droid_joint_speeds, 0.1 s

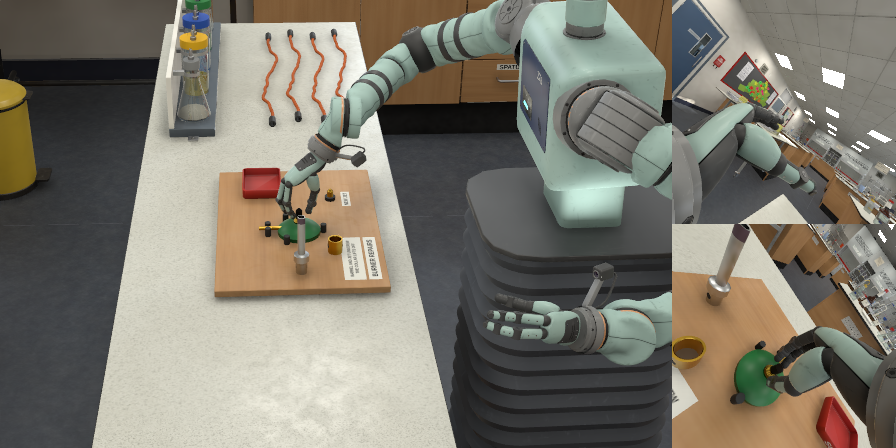R joints 39 55 -56 110 52 -68 70, 465 -188 68, -1 0 -100, 96 27 -1, 21, tips 12 23 105, 20 56 105, 6 56 106. L joints -54 28 30 129 37 25 77, 233 484 292, 92 -37 11, -32 -90 -30, 81, tips 13 10 103, 18 -89 104, 3 -89 105. Torso joints 323. Base. Camera 556 1698 1145, -7 -86 -51, -100 8 1

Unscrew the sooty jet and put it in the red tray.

[-0.15, -0.73, 0.29, -0.08, 0.02, -2.09, 2.31, 0.74, 0.000, 0.000, 0.000, 0.000, 0.000, 0.000, 0.000, 0.000, 0.000, 0.00, 0.00, 0.00, 0.00, 0.00, 0.00, 0.00, 0.00, 0.000, 0.000, 0.000, 0.000, 0.000, 0.000, 0.000, 0.000, 0.000, 0.000, 0.000, 0.000, 0.00]
